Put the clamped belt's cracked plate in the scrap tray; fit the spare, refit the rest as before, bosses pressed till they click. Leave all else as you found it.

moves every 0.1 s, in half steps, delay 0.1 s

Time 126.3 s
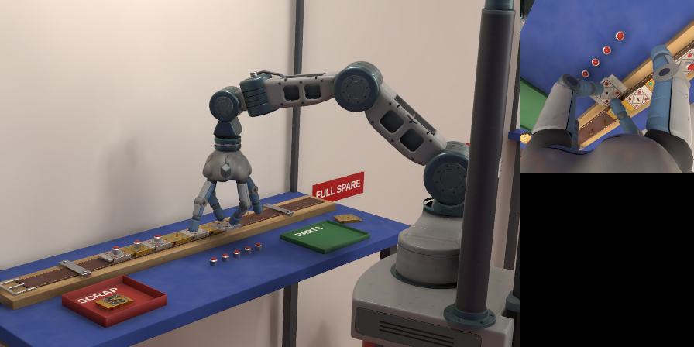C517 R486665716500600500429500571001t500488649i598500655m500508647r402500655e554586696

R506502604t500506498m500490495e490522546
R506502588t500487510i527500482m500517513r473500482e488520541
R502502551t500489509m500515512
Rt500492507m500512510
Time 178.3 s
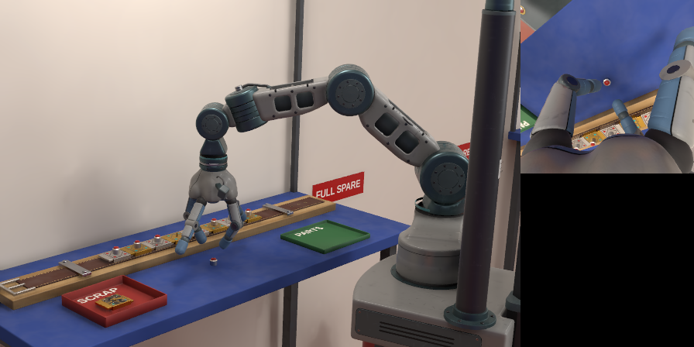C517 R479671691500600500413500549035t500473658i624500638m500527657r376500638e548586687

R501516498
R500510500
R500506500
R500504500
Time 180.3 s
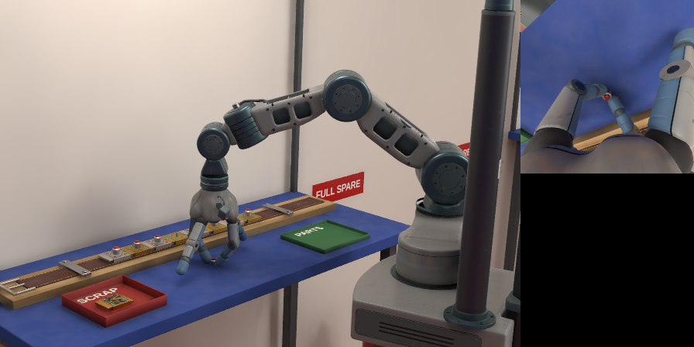C517 R480680689500600500413500550011t500485657i621500641m500516657r380500641e547589686

R501478502500498500500t500506497i493500505m500490495r507500505
R495460504500494500500t500503498i493500505m500494497r507500505
R487448512500492500500t500503499i494500504m500495498
R464446535500490500500t500503499i494500504r505500503
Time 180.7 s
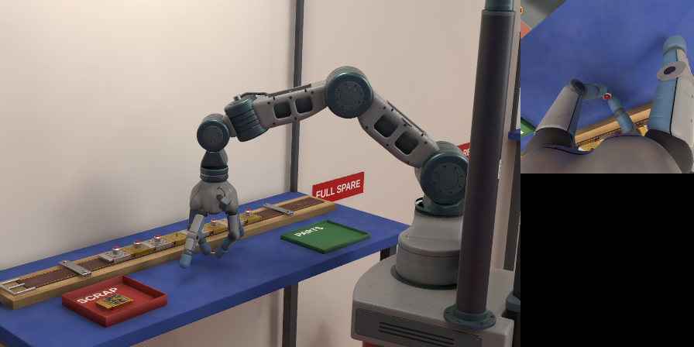C517 R479674690500600500412500548011t500485657i613500647m500516657r388500648e548587687

R445454557500488500500e460516528
R431472571500488500500m500494497r503500502e443534535
R429490574500488500500t500504498i497500501m500493496r503500502
R439500563500488500500t500505498i497500502m500491496r505500503
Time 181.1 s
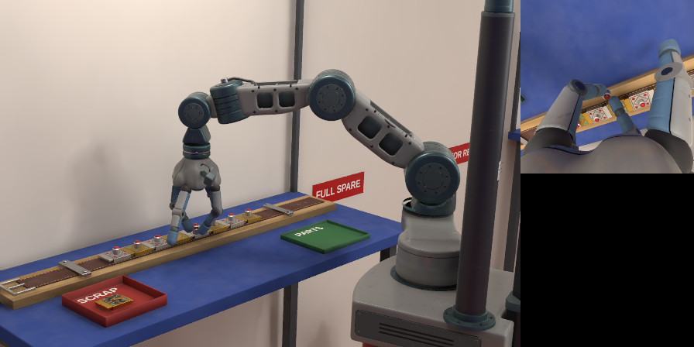C517 R467666702500600500408500540012t500485657i608500650m500516657r392500650e540590692

R453506546500492500500t500506497i495500503m500491495r505500503
R469508531t500507497i494500503m500490495r505500503
R481510520502498501500t500506497m500491496r505500503
R490510509t500503499m500495498r503500501
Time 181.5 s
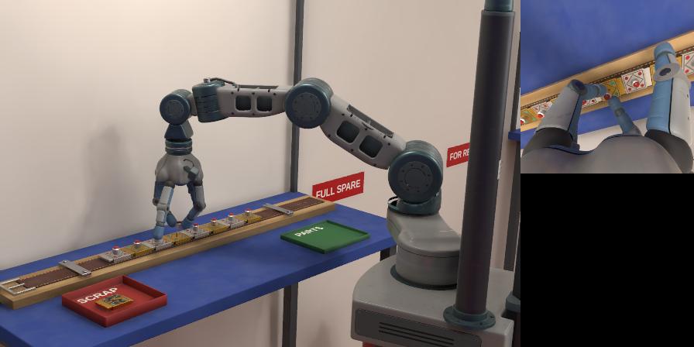C517 R458667712500600499406501535011t500486657i602500654m500516657r397500654e529595697

R496510501500498500500i502500499r498500499
R501506502500500500500i505500497r495500497
Ri506500497r494500497
Ri505500497r495500497
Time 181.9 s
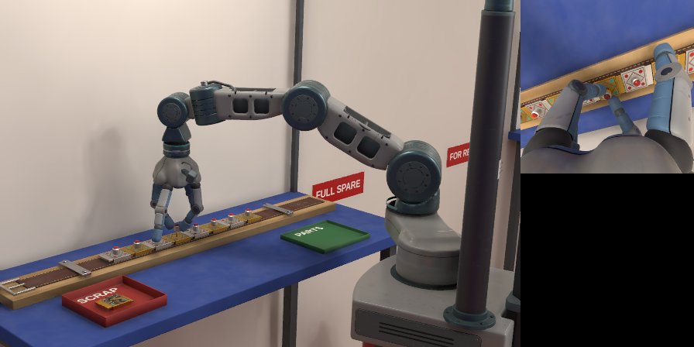C517 R457669712500600500406500534012t500485658i603500653m500516657r396500653e528597698

hold
hold
R499502498
hold
R501506498
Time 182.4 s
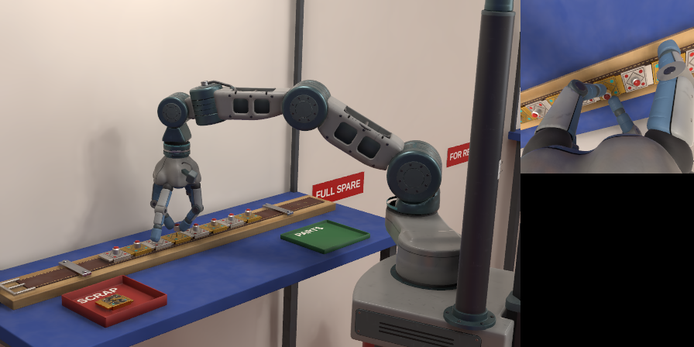C517 R457669712500600500406500535012t500485658i607500650m500516657r392500650e528597698

R502510499i501500500r499500499
R500512500
R498512501
hold
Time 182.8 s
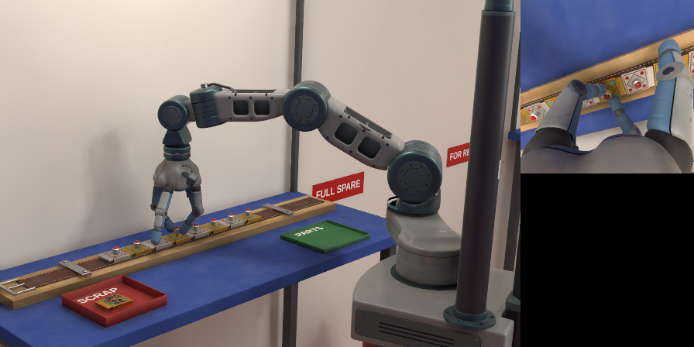C517 R458671712500600500406500535012t500485658i608500650m500516657r392500650e528597698

R500502500
hold
hold
R500502500t500502499m500497499
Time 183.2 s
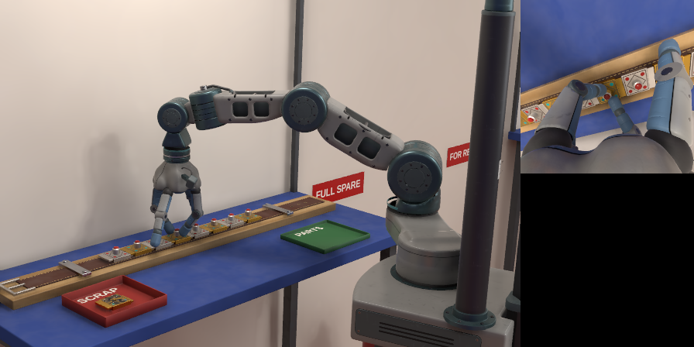C517 R457672712500600500406500535012t500485658i608500650m500516657r391500650e528597698

Rt500501500m500499500
Rt500498500m500502500
Rt500496500m500504500
R500492500t500492500i504500497m500507500r496500497
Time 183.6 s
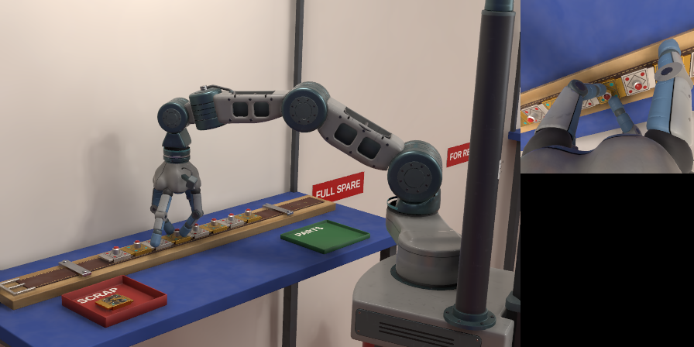C517 R457672712500600500406500535013t500484658i608500650m500517658r391500650e528597698

R500480500t500493500i510500493r490500493
R500474500t500496500i512500491m500503500r490500493
R500476500i510500492r492500494
R500486500t500501500i507500494r493500494
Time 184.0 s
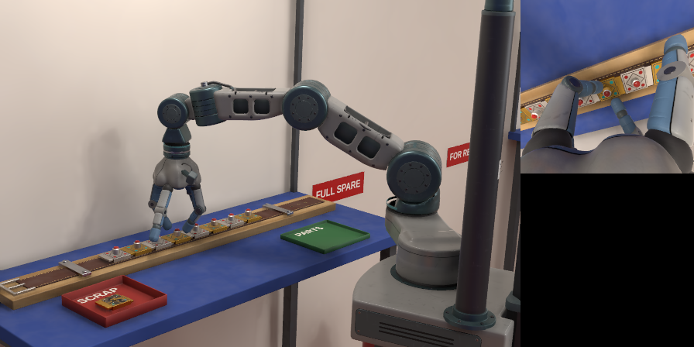C517 R457669712500600500406500535027t500477658i616500645m500523658r384500644e528596697

hold
R500500500i503500498r496500497
hold
Rt500507501m500495500
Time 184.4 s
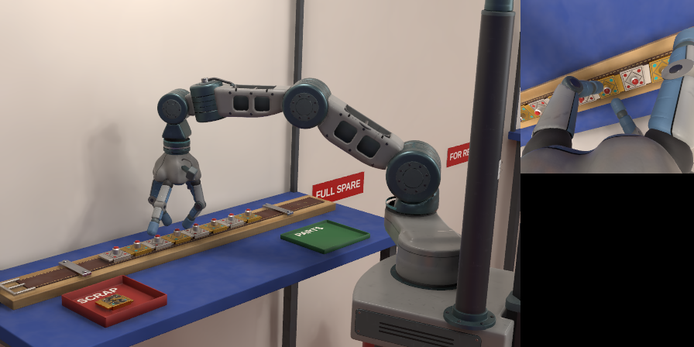C517 R458667712500600500406500535026t500478658i623500639m500523658r377500639e528595697

hold
Rt500507500m500495500
Rt500508499m500495500
Rm500495500
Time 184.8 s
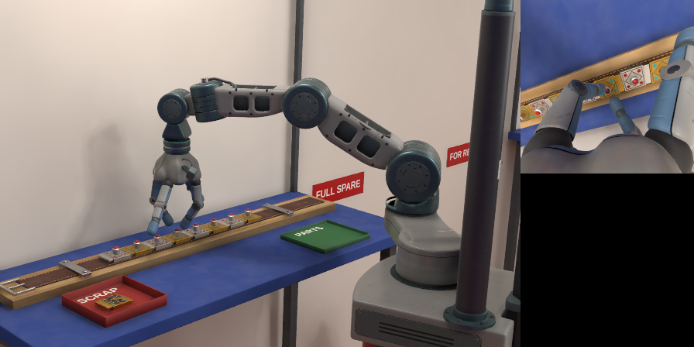C517 R458667712500600500406500535015t500484659i624500638m500519658r376500638e528595697

Rt500504499m500495500
Rm500495500
Rm500495500
hold
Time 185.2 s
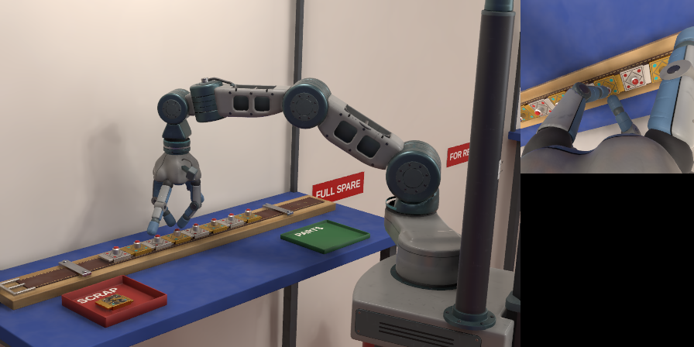C517 R458667712500600500406500535003t500490657i624500638m500513658r376500638e528595697

hold
hold
R500506500
R501514502
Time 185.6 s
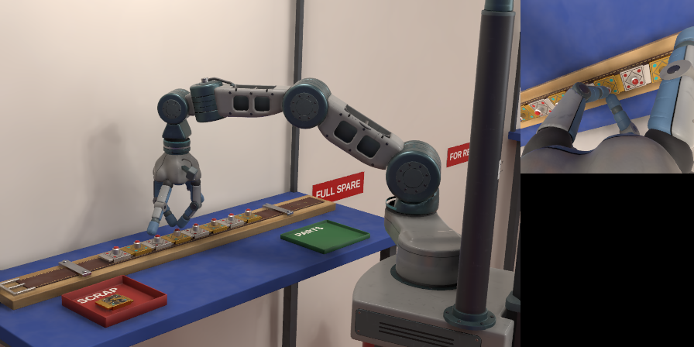C517 R458667712500600500406500535000t500491657i624500638m500509658r376500638e528595697

R501518502
R501516502
R500516500
R500522500m500501500
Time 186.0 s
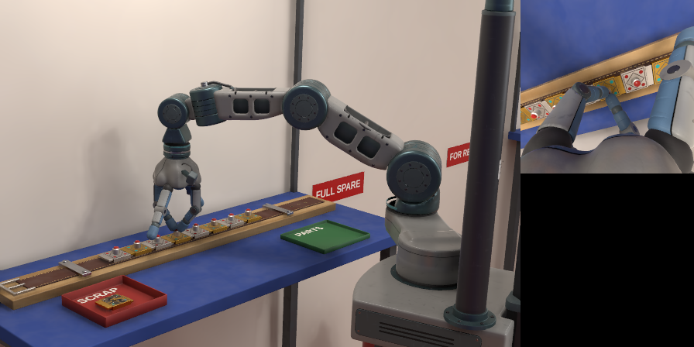C517 R457669712500600500406500535000t500491657i624500638m500509657r376500638e528596698

R502526499m500502501e502518501
R502530501t500500501m500503501e501520502
Rm500504502e496510501
hold
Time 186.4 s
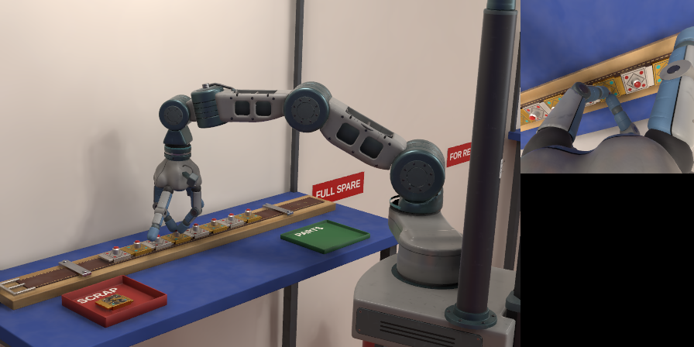C517 R458670712499600500406499534000t500491657i624500638m500509656r376500638e528598698

R501514502t500500502m500500502
R501500502
R501490502t500502498m500500501
R505484505t500502497m500500501
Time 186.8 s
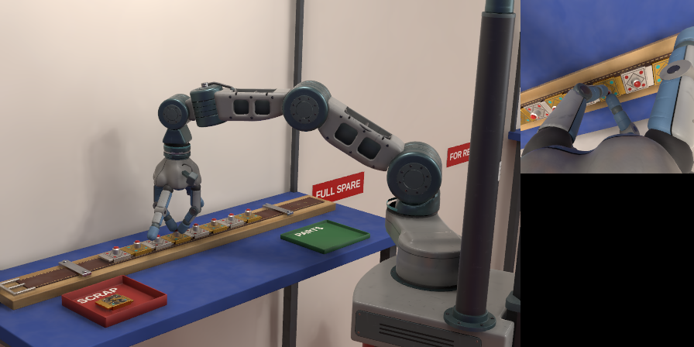C517 R458669712500600500406500534001t500489660i624500638m500510658r376500638e528597698

R517484518t500500497
R531486531t500500499m500500499
R538492539t500500501m500500499
R537498535
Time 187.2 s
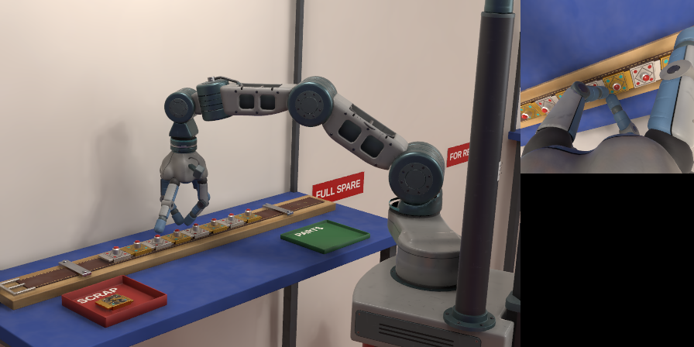C517 R462667717500600500406500535000t500490656i624500638m500509658r376500638e531595699

R528506525e522504512
R517508518
R509508510
R503510503
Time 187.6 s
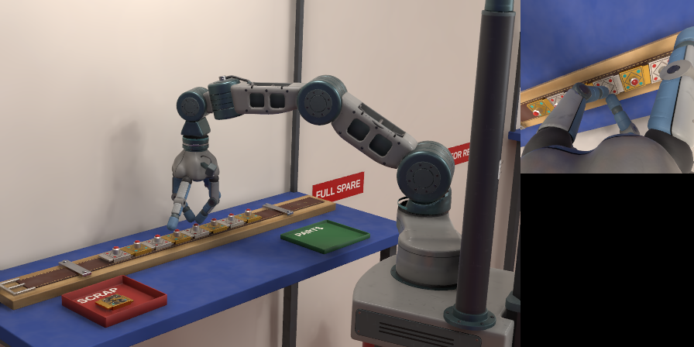C517 R467668722500600500406500535000t500491658i624500638m500510657r376500638e536594702

R500512500
R500516500
R500516500
R500520500t500499500
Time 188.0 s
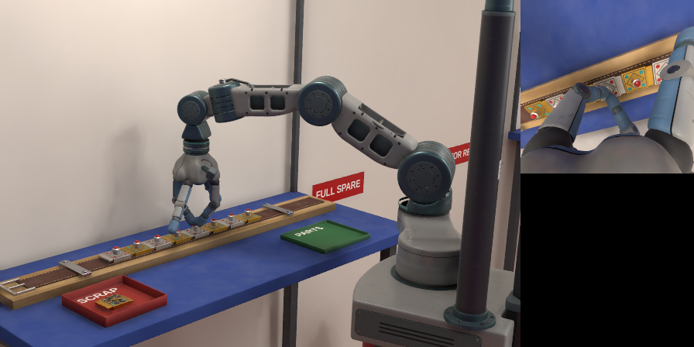C517 R467669722500600500406500535000t500491657i624500638m500509657r376500638e536595702

R500528500m500500501
R500532500t500498501
R500530500m500499501
R500528500t500498502m500498501
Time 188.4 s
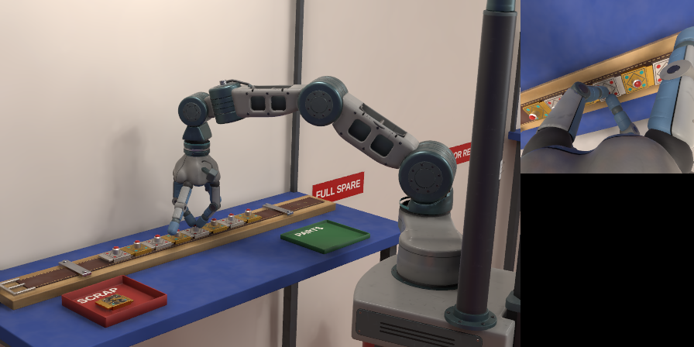C517 R467670722499600500406499535000t500490657i624500638m500509657r376500638e536595702

R502514499t500499502
R502502499
R502492501t500501500m500501500
R505486505t500501499m500503500
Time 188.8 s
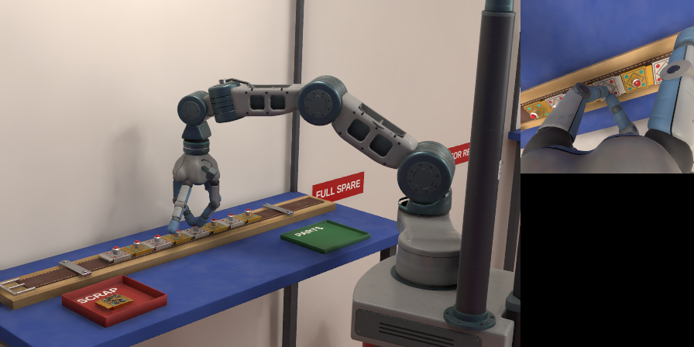C517 R467669722500600500406500535000t500490658i624500638m500509658r376500638e536595702

R519484517t500502498m500505500
R531486531t500500499m500501499
R537492537
R535500536t500499501m500498500
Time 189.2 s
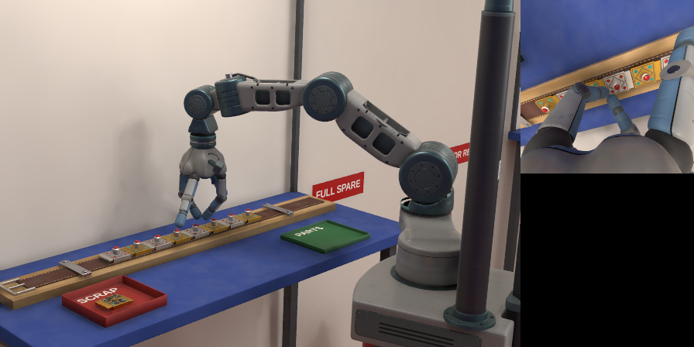C517 R472666727500600500406500535001t500491657i624500638m500512658r376500638e539593703

R526506528m500498500
R519508517
R508508508
R502508501
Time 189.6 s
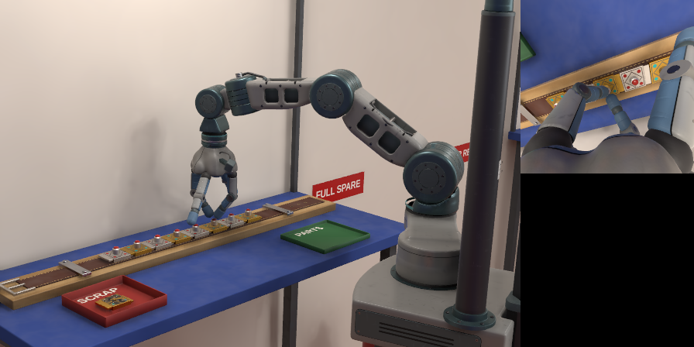C517 R477668732500600500406500535000t500490658i624500638m500510657r376500638e544591706

R500506500
hold
hold
R500506500e500508500
R500514500e500510500
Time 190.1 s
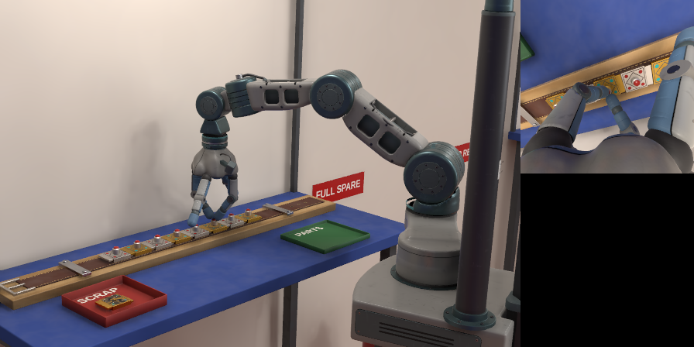C517 R477669732500600500406500535000t500490658i624500638m500510657r376500638e544592706

R500518500e500508500
R500520500e497512503
R500526500m500501501e497514503
R501532502e495512504
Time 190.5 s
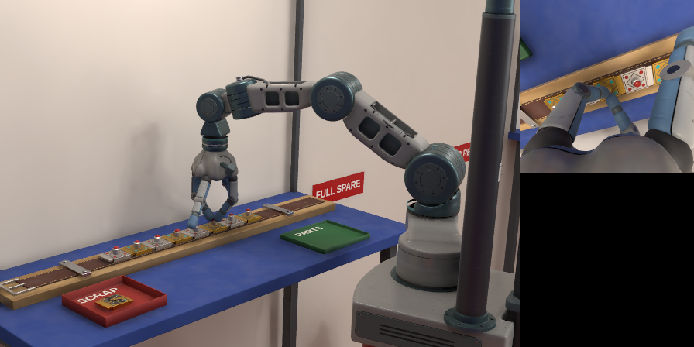C517 R477670732500600500406500535000t500491657i624500638m500509657r376500638e544593706

R500532500m500501502
R500528500t500499501
R501516502m500500501
R502502501
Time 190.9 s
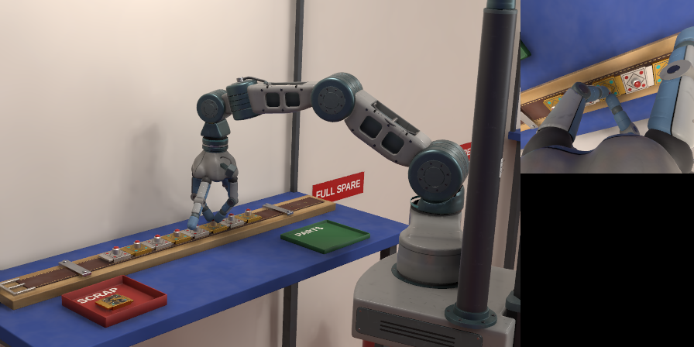C517 R477670732499600501406499535000t500490657i624500638m500509657r376500638e544593706

R502492501t500501500
R505486505m500501500
R517482518m500500499
R531486531
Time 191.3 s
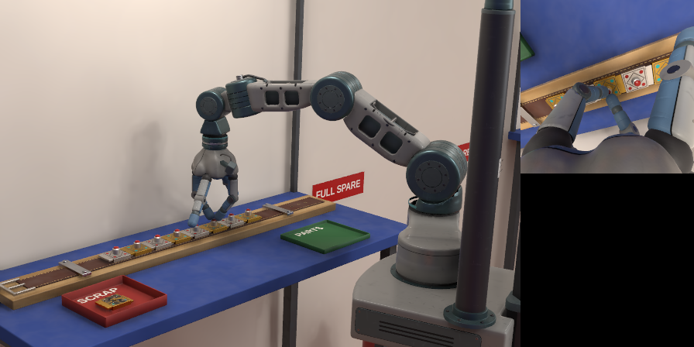C517 R478668732500600500406500535000t500490658i624500638m500510658r376500638e544592706

R537492537
R535500536
R526504528
R520508519
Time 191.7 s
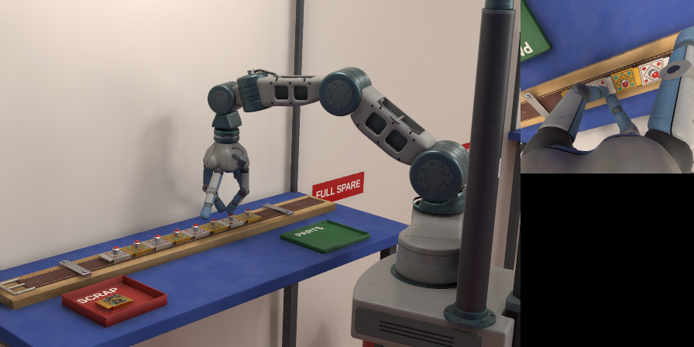C517 R485667739500600500406500535000t500491658i624500638m500510657r376500638e549590708

R511508509
R503510503
R500512500
R500516500
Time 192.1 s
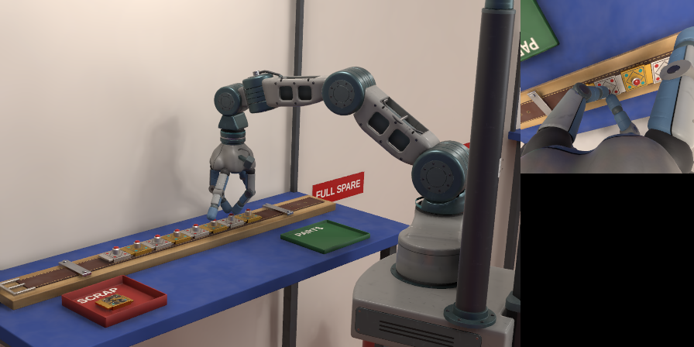C517 R487668742500600500406500535000t500491658i624500638m500510657r376500638e551591710

R500518500
R499520498t500499500m500500501
R499526498m500499501
R500530500t500499500m500498501
